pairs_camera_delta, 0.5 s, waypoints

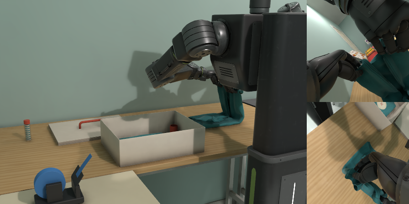R 385 -57 1519, 57 70 43, -72 68 -15, 2, tips 13 33 103, 18 48 105, 3 48 105, -11 44 102, -23 45 92. L 339 -84 1621, 54 73 43, -74 65 -16, 1, tips 14 -35 103, 18 -50 105, 3 -48 105, -10 -44 103, -23 -46 92. Base. Camera 492, 0 -97 -25

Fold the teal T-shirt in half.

R: position x=-50 y=+24 z=-13 rotation rx=+2.9 ry=+1.7 rz=-6.5 grip=-2 thumb thumb_x=+2 thumb_y=+13 thumb_z=-5 index index_x=-1 index_y=-8 index_z=-3 middle middle_x=+0 middle_y=-4 middle_z=-2 ring ring_x=+0 ring_y=+0 ring_z=+0 little little_x=+0 little_y=+0 little_z=+0 | L: position x=-50 y=+24 z=-13 rotation rx=+0.0 ry=+0.1 rz=+0.0 grip=-1 thumb thumb_x=+0 thumb_y=-10 thumb_z=-4 index index_x=-1 index_y=+8 index_z=-3 middle middle_x=+0 middle_y=+3 middle_z=-1 ring ring_x=+0 ring_y=+0 ring_z=+0 little little_x=+1 little_y=+0 little_z=+0 | base forward=+0 left=+0 turn_left=+0.0
